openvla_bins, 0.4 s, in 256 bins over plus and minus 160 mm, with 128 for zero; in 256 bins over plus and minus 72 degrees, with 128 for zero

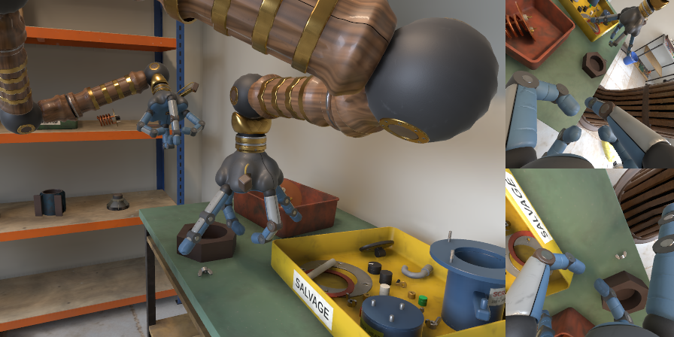R -10 140 801, -3 97 22, -66 -19 73, 30, tips 0 -25 163, 146 0 158, 0 25 163, -143 0 160. L -221 -81 1148, 32 79 -52, 32 -61 -73, 14, tips 0 0 178, 34 0 132, 0 -34 132, -34 0 132. Base. Camera 401, 4 -97 -22

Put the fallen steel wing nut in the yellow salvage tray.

70 140 133 128 130 128 39 128 128 128 128 128 128 128 128 128 127 128 127 128 128 128 128 128 128 18 128 128 128 128 128 128 128 128 128 128 128 128 128 128 128
